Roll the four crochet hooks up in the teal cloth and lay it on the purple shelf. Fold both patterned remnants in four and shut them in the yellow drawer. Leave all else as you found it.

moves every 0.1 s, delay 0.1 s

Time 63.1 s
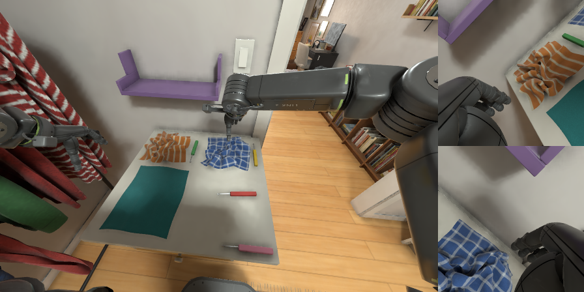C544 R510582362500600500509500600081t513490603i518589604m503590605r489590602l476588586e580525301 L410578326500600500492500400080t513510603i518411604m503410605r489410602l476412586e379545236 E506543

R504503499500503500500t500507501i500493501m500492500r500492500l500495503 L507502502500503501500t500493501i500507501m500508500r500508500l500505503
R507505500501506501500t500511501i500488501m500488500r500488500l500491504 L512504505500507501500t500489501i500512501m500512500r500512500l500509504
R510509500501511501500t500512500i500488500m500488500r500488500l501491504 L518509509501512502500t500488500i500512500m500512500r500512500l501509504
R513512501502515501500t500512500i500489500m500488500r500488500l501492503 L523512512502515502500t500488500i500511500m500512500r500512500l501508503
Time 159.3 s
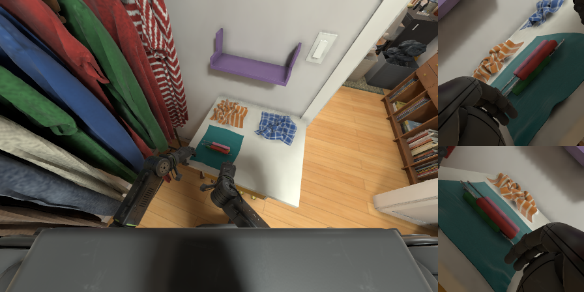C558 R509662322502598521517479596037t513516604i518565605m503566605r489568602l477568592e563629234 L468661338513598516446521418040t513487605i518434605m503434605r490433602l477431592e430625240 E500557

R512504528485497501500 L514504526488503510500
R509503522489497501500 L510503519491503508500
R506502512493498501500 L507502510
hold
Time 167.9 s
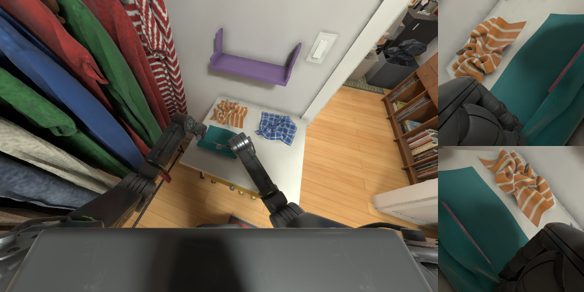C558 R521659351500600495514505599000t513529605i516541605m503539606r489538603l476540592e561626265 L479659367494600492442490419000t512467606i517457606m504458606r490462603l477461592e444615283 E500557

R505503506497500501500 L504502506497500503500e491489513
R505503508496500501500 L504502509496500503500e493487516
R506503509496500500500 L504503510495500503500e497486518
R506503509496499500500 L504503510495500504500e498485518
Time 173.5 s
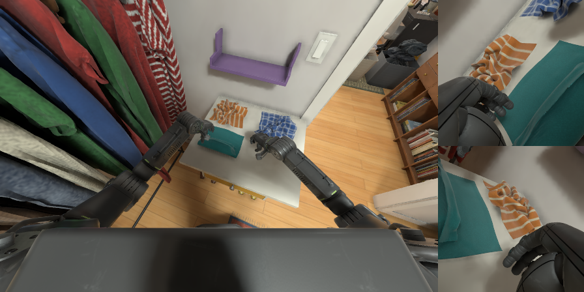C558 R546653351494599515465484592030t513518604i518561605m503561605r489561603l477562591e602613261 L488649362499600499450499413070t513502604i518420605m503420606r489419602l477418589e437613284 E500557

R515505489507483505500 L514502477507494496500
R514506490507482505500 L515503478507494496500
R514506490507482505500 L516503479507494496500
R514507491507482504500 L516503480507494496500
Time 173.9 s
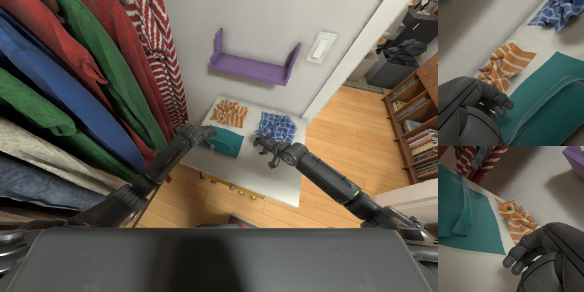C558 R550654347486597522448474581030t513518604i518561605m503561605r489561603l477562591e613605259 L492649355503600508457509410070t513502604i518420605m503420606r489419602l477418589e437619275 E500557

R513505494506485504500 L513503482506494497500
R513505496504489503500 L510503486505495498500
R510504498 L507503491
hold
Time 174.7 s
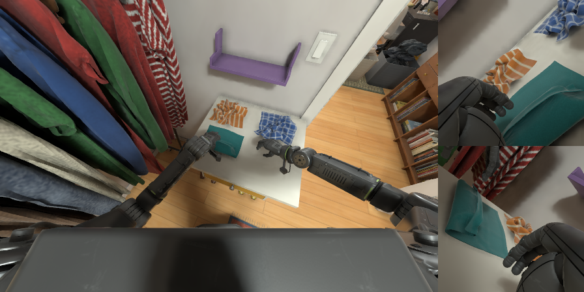C558 R554655345478594525436466569030t513518604i518561605m503561605r489561603l477562591e622592264 L497650349506598516464517408070t513502604i518420605m503420606r489419602l477418589e440623266 E500557

hold
R503503500 L500501499
R500503500 L497501498 B501499498
R496503501500498500500 L494501497500499500500 B502497496
R493503501500497501500 L490502496 B502495493
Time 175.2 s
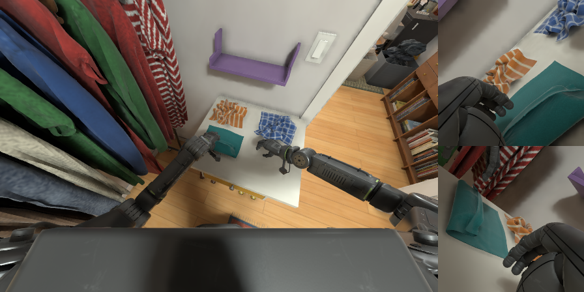C558 R554655345478594525436466569030t513518604i518561605m503561605r489561603l477562591e622592264 L496650349506598516464517408070t513502604i518420605m503420606r489419602l477418589e440623266 E500557

R489503501500496501500 L487502495500498500500 B503494491
R485502500500496501500 L483501494500497500500 B504493489
R480502500500496501500 L479501493500497500500 B504492488
R476502500500496500500 L475501491500496500500 B505491486
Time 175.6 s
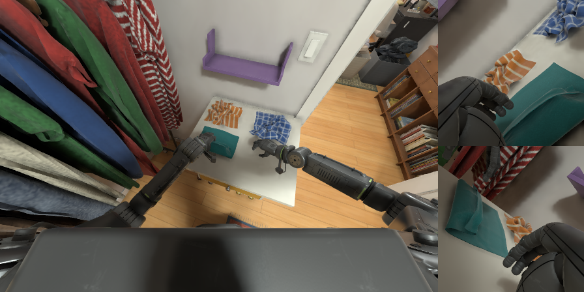C558 R548655345477594525434466567030t513518605i518561605m503561605r489561603l477562591e619594265 L490650347506598517466518408070t513502604i518420605m503420606r489419602l477418589e436624263 E500557

R473502498500495500500 L472501489500496501500 B506490484
R470502498500495501500 L469501488500496501500 B506488482
R468502497500494501500 L467502487500495501500e461490479 B506487481
R466502495500494501500 L466501485500495500500e460488477 B507487480
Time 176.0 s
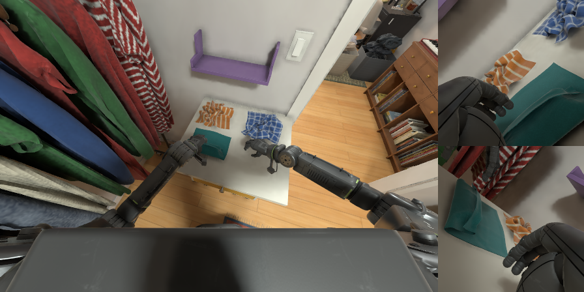C558 R538655344475594523431466564030t513518604i518561605m503561605r489561603l477562591e615599266 L480650344505598517471518406070t513502604i518420605m503420606r489419602l477418589e429623257 E500557

R463501495500494501500 L464501484500495500500 B507487479
R461501495500494500500 L462501484500495500500 B507486478
R460501494500494500500 L462501482500494500500 B508486478
R461501493500494500500 L463501481500494501500 B508486478
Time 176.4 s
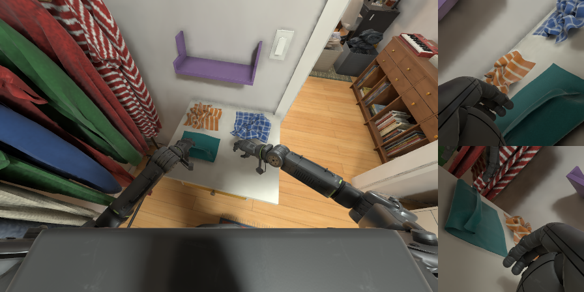C558 R523655342474594521426466558030t513518604i518561605m503561605r489561603l477562591e608606269 L465650338504598517478518404070t513502604i518420605m503420606r489419602l477418589e418619248 E500557

R461501492500494501500 L463501481499494501500 B507485478
R461501491500494501500 L463501480499495501500 B507485478
R463501490500494501500 L465501479500495500500 B508486479
R464501490500494500500 L466501479500495500500 B507487479
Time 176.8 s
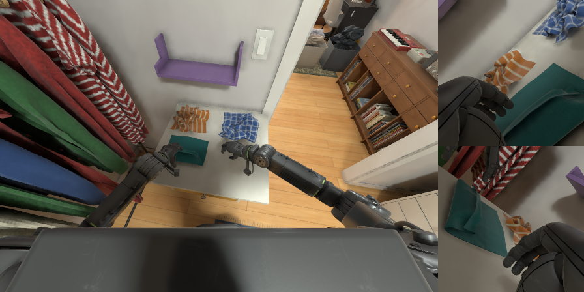C558 R510655340472594520423466554030t513518605i518561605m503561605r489561603l477562591e600610271 L453650332503598517483517403070t513502604i518420605m503420606r489419602l477418589e410616240 E500557

R465501491500495500500 L467502480500495500500 B507487480
R467501490500495500500 L469501481500495501500 B506488481
R470501490500495500500 L472501481500495501500 B506488483
R472501490501495500500 L475501482500496501500 B506489485
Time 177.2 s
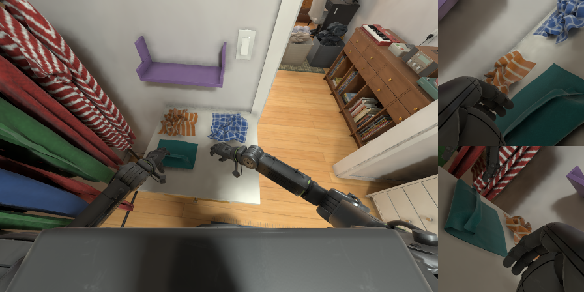C558 R498655336471594518420466549030t513518604i518561605m503561605r489561603l477562591e592614272 L441650325502598518489518402070t513502604i518420605m503420606r489419602l477418589e403609229 E500557

R474500490501496500500 L477501482500497500500 B505490487
R477500491500497500500 L480502484500497500500 B504490489
R480500491500497500500 L482502485500497500500 B503491490
R485501493 L487501488 B503493492
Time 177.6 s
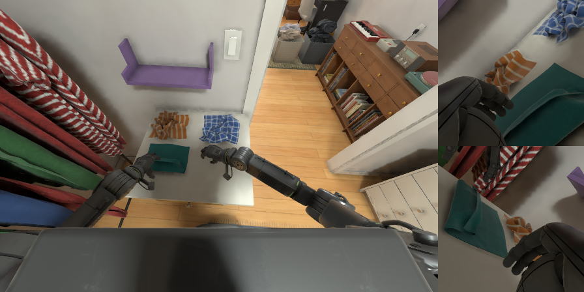C558 R488655332470594517417466545030t513518604i518561605m503561605r489561603l477562591e585617272 L432650318501598518494518402070t513502604i518420605m503420606r489419602l477418589e398603220 E500557

R489501494 L490501490500498500500 B502495495
R492500496500499500500 L493501493 B501497497
R495500497 L496502495
hold
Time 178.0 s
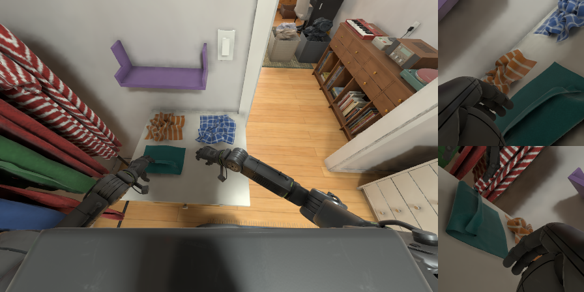C558 R482655330470594516417466543030t513518604i518561605m503561605r489561603l477562591e580619272 L427650315501598518496518402070t513502604i518420605m503420606r489419602l477418589e395599216 E500557

hold
hold
hold
R501501499 L502500499
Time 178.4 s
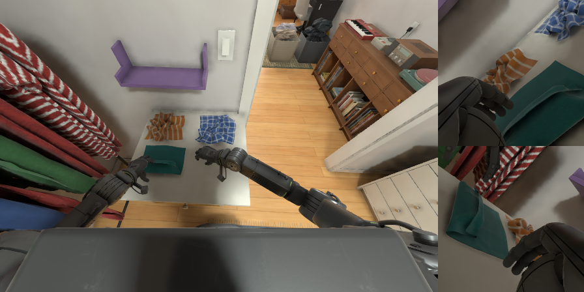C558 R482655330470594516416466543030t513518605i518561605m503561605r489561603l477562591e580619272 L427650315501598518496518402070t513502604i518420605m503420606r489419602l477418589e395599216 E500557

Re489497505 L501501499e496493504
Re488493504 Le498490504
Re488487504 Le500488504
Re487484504 Le502485504
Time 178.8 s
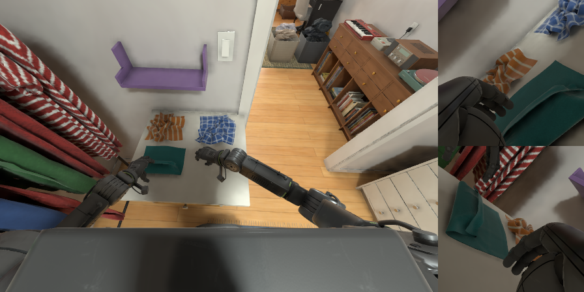C558 R482657330470594516417466543030t513518604i518561605m503561605r489561603l477562591e580619272 L426652315501598518496518402070t513502604i518420605m503420606r489419602l477418589e396600216 E500557

Re487481504 Le503484504
Re487480504 Le503484504
R502501499e487482505 L502500499e502484505
Re487485505 Le500486505
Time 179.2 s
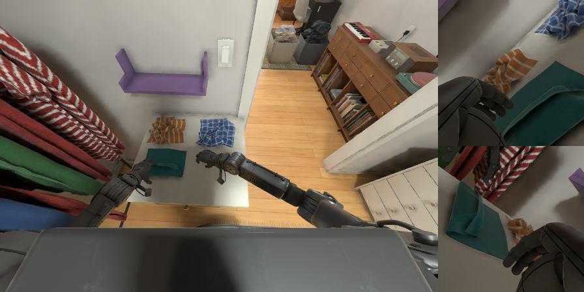C558 R482664330470594516416466543030t513518604i518561605m503561605r489561603l477562591e579620272 L426659315501598518496518402070t513502604i518420605m503420606r489419602l477418589e399603216 E500557

R502500499
hold
hold
L502504497501500500500
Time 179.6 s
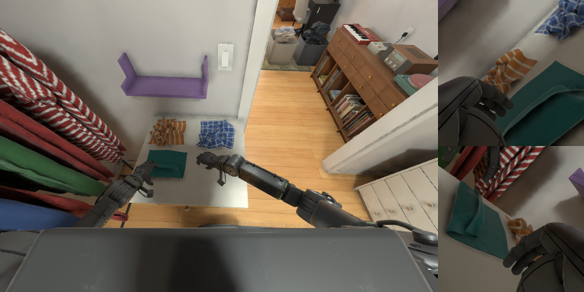C558 R482667330470594516416466543030t513518605i518561605m503561605r489561603l477562591e578619272 L426662315501598518496518402070t513502604i518420605m503420606r489419602l477418589e400604216 E500557

L503509495502500500500
L504517492503500500500
L505522491503500500500
L505525490503500500500
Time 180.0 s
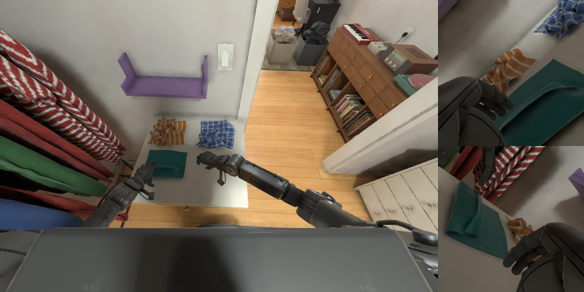C558 R482667330470594516416466543030t513518604i518561605m503561605r489561603l477562591e578619272 L427665314501598520496520402070t513502604i518420605m503420606r489419602l477418589e403605214 E500557

L505525491504500500500
L505521495
L504514500
L503508506
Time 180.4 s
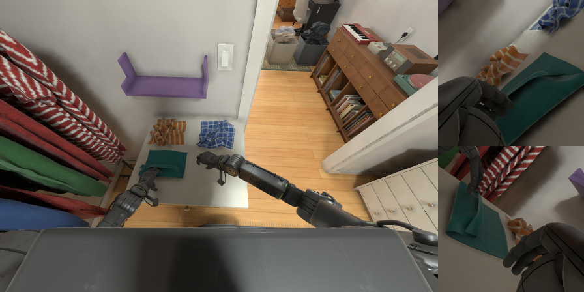C558 R482667330470594516416466543030t513518604i518561605m503561605r489561603l477562591e578619272 L428673312501597524496524403070t513502604i518420605m503420606r489419602l477418589e409609211 E500557

R501501499 L502504510500499500500
L502502512
L502500512
L503500512499500500500
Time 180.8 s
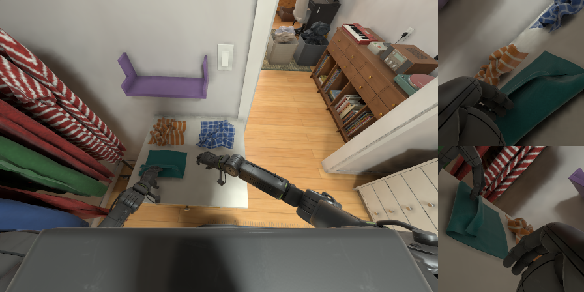C558 R482667330470594516416466543030t513518604i518561605m503561605r489561603l477562591e578619272 L428675316501597524497524403070t513502604i518420605m503420606r489419602l477418589e410612214 E500557

L502500512
L502501512498500500500
L502502510
L502503508497501500500
